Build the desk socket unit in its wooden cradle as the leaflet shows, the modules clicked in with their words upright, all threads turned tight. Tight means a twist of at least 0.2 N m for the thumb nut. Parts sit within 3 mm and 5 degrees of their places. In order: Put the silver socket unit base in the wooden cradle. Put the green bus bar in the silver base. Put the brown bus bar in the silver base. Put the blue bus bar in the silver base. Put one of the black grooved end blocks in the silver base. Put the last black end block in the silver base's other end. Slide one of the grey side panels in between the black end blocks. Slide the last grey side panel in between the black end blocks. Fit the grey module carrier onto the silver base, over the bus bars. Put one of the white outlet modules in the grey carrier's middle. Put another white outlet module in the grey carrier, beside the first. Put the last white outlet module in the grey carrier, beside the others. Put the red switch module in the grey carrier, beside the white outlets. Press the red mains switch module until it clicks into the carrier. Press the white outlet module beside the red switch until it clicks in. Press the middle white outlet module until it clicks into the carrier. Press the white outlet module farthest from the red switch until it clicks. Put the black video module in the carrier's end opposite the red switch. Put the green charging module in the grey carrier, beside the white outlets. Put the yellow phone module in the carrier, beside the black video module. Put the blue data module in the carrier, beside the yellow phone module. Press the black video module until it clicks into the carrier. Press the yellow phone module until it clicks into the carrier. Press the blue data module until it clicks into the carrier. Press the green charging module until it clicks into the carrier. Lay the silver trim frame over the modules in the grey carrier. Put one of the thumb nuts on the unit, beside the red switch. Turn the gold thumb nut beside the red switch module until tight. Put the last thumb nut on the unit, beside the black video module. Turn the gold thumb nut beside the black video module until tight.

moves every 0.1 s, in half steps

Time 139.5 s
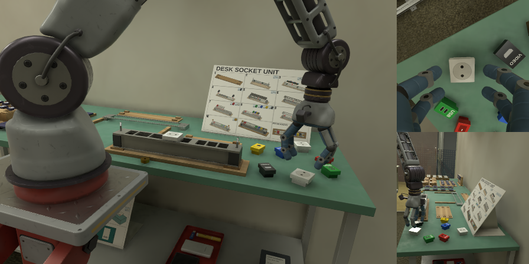C518 R572566399499600501426499567058t518463646i518537646m482537646r482464646e508438379

R500524500
hold
hold
R498500500
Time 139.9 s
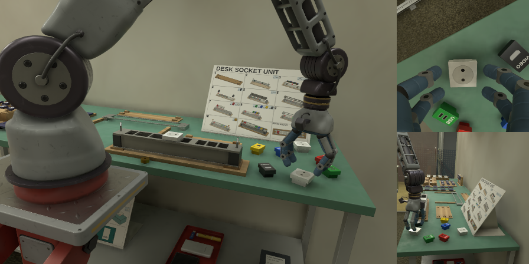C518 R572569399500600500426500567058t518463646i518537646m482537646r482464646e510439380

hold
R500508500
R500522500500498500500
R500530500
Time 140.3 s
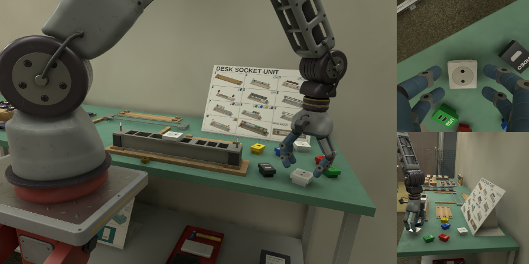C518 R572571399500600500426500567058t518463646i518537646m482537646r482464646e511440380

R500528500
R500518500
hold
R500502500
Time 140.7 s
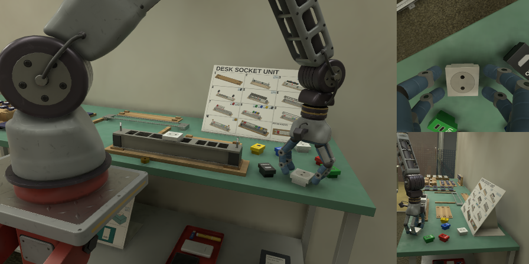C518 R572575399500600500426500567058t518463646i518537646m482537646r482464646e513442381

hold
hold
Rt500502500i500498500m500498500r500502500
Rt500505500i500495500m500495500r500505500
hold
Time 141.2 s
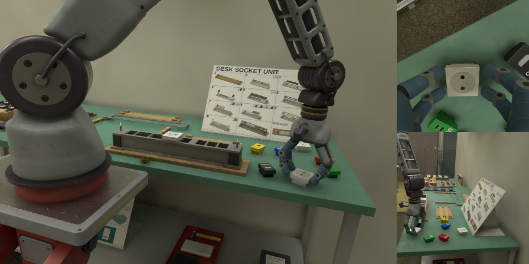C518 R572576399500600500426500567053t518466646i518534646m482534646r482466646e513442381

Rt500504500i500495500m500496500r500505500
Rt500504500i500496500m500496500r500504500
Rt500504500i500495500m500496500r500504500
Rt500504500m500496500r500500501
Ri500494499m500495499r500505499
